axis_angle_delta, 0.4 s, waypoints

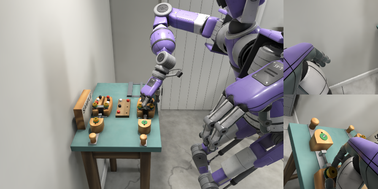R 401 -32 52, -1 -2 -100, 72 69 -2, 13, tips 17 27 107, 17 67 108, 7 44 74, -10 40 66. L 269 440 332, 0 0 -100, -98 -18 0, 96, tips 15 12 123, 21 -106 124, 4 -106 125, -13 -107 122. Base. Camera 438 709 573, 1 -85 -52, -100 -1 0

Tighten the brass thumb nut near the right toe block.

right position: 0.3 0.2 0.1; rotation: 0.04 -0.01 1.00 22.7; gripper: 1.3; thumb: 0.0 0.0 0.0; index: 0.0 0.0 0.0; middle: 0.0 0.0 0.0; ring: 0.0 0.0 0.0
left position: 0.0 0.1 0.0
base: 0.0 0.0 0.0
